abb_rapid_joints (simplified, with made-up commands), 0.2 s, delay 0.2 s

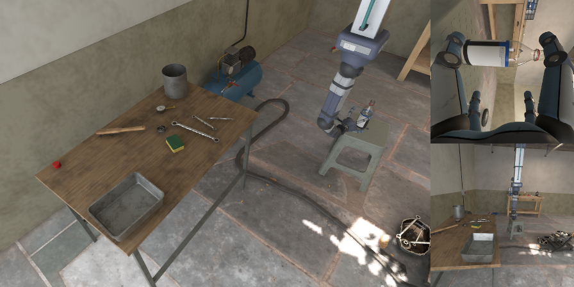R joints 15 -14 65 -1 34 44, 375 -95 579, 97 -24 -8, -11 -70 71, 150, tips 0 -86 147, 86 0 147, 0 86 147, -86 0 147. Torso joints 204. Base. Camera -1353 -264 1892, 52 44 -73, 64 -77 0
MoveAbsJ [15.0,-13.9,64.9,-1.1,34.2,44.2], v10, fine, tool0;
g_MoveTo 150.1;
Set_thumb [0.0,-85.9,146.7];
Set_index [85.7,0.0,146.7];
Set_middle [0.0,85.7,146.7];
Set_ring [-85.7,0.0,146.7];
Set_torso [204.3];
Set_base [0.0,0.0,0.0];

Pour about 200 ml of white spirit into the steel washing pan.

MoveAbsJ [15.4,-15.4,69.1,-1.5,31.5,44.0], v150, fine, tool0;
Set_thumb [0.0,-85.8,146.7];
Set_index [85.6,0.0,146.8];
Set_middle [0.0,85.6,146.8];
Set_ring [-85.6,0.0,146.8];
Set_torso [159.1];
